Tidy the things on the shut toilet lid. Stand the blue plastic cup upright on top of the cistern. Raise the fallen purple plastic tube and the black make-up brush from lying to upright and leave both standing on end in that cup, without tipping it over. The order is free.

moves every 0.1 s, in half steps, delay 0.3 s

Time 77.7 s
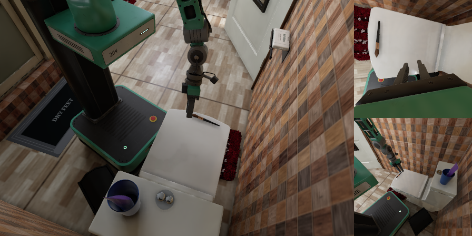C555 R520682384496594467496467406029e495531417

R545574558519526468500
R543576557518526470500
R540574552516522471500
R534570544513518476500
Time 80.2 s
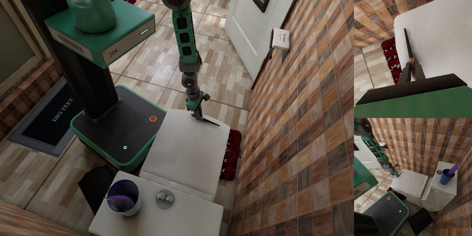C555 R538724408527595486456500410014e502568422

R496460493500498500500
R490432483497494505500
R483412473492488512500
R475400462488482520500
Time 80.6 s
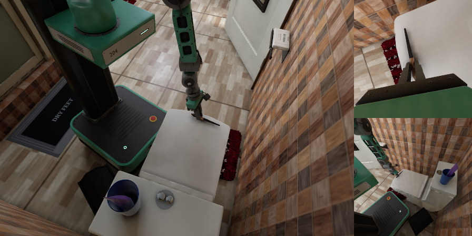C555 R538722408528595486456500410014e502567421

R468398456487478525500
R465400451483474531500
R465402447482472530500
R463404445482472530500
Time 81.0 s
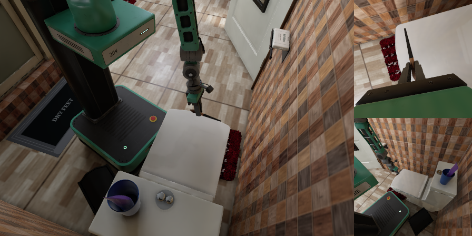C555 R534705403521596484465492407014e501551419

R462404442483474531500
R462406440483474533500
R461406438481474532500
R459406435482472530500
